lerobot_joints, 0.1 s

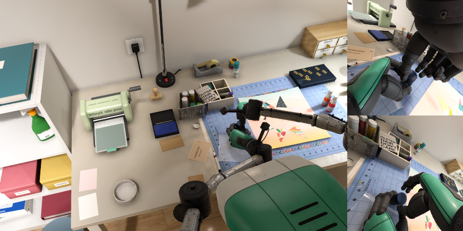R joints 114 38 -107 89 60 -66 78, 665 -168 72, 0 0 -100, 96 -28 0, 38, tips 15 20 124, 24 74 126, 7 74 126, -10 40 66, -21 39 59. L joints 78 -14 -88 56 -4 -82 163, 663 -165 33, 75 -40 -52, -48 -88 -2, 21, tips 14 -29 124, 25 -65 125, 6 -67 125, -10 -43 56, -22 -41 51. Torso joints 145. Camera -58 219 1052, 65 -9 -76, -22 -97 -7
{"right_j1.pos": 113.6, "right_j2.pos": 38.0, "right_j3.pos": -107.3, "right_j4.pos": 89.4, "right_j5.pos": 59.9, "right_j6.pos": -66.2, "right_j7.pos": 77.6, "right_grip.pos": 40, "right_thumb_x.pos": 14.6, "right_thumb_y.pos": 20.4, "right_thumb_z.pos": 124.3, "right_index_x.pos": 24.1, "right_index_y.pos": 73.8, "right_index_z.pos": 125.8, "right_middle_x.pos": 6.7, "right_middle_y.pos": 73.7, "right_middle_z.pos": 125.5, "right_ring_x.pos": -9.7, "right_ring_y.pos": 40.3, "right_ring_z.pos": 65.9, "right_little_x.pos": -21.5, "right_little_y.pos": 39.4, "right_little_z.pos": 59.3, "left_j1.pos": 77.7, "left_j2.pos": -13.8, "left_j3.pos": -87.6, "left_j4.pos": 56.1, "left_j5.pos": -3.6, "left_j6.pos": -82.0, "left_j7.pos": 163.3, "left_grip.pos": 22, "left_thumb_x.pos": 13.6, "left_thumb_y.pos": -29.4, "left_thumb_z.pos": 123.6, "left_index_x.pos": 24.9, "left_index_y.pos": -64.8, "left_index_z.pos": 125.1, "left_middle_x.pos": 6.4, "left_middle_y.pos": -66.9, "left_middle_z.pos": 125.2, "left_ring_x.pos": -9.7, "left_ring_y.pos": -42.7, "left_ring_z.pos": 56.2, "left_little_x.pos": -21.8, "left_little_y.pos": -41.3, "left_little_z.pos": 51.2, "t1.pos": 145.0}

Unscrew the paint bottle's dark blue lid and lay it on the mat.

{"right_j1.pos": 112.7, "right_j2.pos": 29.0, "right_j3.pos": -106.6, "right_j4.pos": 81.4, "right_j5.pos": 61.0, "right_j6.pos": -82.6, "right_j7.pos": 98.6, "right_grip.pos": 40, "right_thumb_x.pos": 14.5, "right_thumb_y.pos": 19.9, "right_thumb_z.pos": 124.3, "right_index_x.pos": 24.1, "right_index_y.pos": 74.0, "right_index_z.pos": 125.8, "right_middle_x.pos": 6.7, "right_middle_y.pos": 73.8, "right_middle_z.pos": 125.5, "right_ring_x.pos": -9.8, "right_ring_y.pos": 40.0, "right_ring_z.pos": 66.2, "right_little_x.pos": -20.7, "right_little_y.pos": 39.5, "right_little_z.pos": 59.5, "left_j1.pos": 77.7, "left_j2.pos": -13.9, "left_j3.pos": -87.7, "left_j4.pos": 55.8, "left_j5.pos": -3.6, "left_j6.pos": -81.8, "left_j7.pos": 163.3, "left_grip.pos": 7, "left_thumb_x.pos": 16.3, "left_thumb_y.pos": -64.2, "left_thumb_z.pos": 107.7, "left_index_x.pos": 21.7, "left_index_y.pos": -46.9, "left_index_z.pos": 118.2, "left_middle_x.pos": 6.0, "left_middle_y.pos": -50.4, "left_middle_z.pos": 119.0, "left_ring_x.pos": -9.8, "left_ring_y.pos": -42.5, "left_ring_z.pos": 56.2, "left_little_x.pos": -21.3, "left_little_y.pos": -40.9, "left_little_z.pos": 51.6, "t1.pos": 144.0}
